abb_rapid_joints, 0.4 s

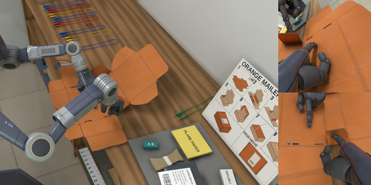R joints 16 58 -53 66 57 -85 -32, 558 -69 867, -10 -23 -97, 40 88 -25, 0, tips 38 83 86, 36 146 93, 5 40 64, -9 37 58, -18 28 68. L joints 52 33 -60 82 63 -76 -60, 492 166 780, 5 -6 -100, -40 91 -7, 0, tips 41 -82 82, 28 -144 96, 4 -40 64, -10 -38 59, -22 -37 55. Torso joints 555. Base. Camera 450 -1117 1925, 16 74 -65, 98 -18 4
T_ROB_R: MoveAbsJ [16.5,58.0,-53.3,66.4,56.7,-85.3,-31.7], vmax, fine, tool0;
T_ROB_R: g_MoveTo 0.0;
T_ROB_R: Set_thumb [38.5,83.4,85.8];
T_ROB_R: Set_index [35.6,145.9,92.9];
T_ROB_R: Set_middle [5.5,40.3,64.1];
T_ROB_R: Set_ring [-9.5,37.3,58.4];
T_ROB_R: Set_little [-17.7,28.5,67.7];
T_ROB_L: MoveAbsJ [51.9,32.5,-60.3,82.0,62.8,-75.6,-60.0], vmax, fine, tool0;
T_ROB_L: g_MoveTo 0.0;
T_ROB_L: Set_thumb [41.3,-81.9,81.7];
T_ROB_L: Set_index [27.8,-143.5,96.1];
T_ROB_L: Set_middle [3.7,-39.7,63.9];
T_ROB_L: Set_ring [-9.7,-37.9,58.8];
T_ROB_L: Set_little [-21.5,-37.1,54.7];
Set_torso [555.0];
Set_base [0.0,0.0,0.0];

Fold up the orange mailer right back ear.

T_ROB_R: MoveAbsJ [7.7,60.3,-52.6,56.5,56.1,-80.7,-31.4], vmax, fine, tool0;
T_ROB_R: Set_thumb [38.9,83.5,85.9];
T_ROB_R: Set_index [16.0,141.3,98.8];
T_ROB_R: Set_middle [5.5,39.9,64.2];
T_ROB_R: Set_ring [-9.5,36.8,59.0];
T_ROB_R: Set_little [-18.1,31.5,62.2];
T_ROB_L: MoveAbsJ [51.2,32.7,-60.6,80.4,62.2,-75.6,-59.8], vmax, fine, tool0;
T_ROB_L: g_MoveTo 0.5;
T_ROB_L: Set_thumb [42.4,-81.8,81.2];
T_ROB_L: Set_index [27.2,-143.5,96.1];
T_ROB_L: Set_middle [5.5,-41.1,65.6];
T_ROB_L: Set_ring [-9.5,-37.8,58.9];
T_ROB_L: Set_little [-21.3,-37.1,54.6];
Set_base [-0.1,-0.3,0.0];
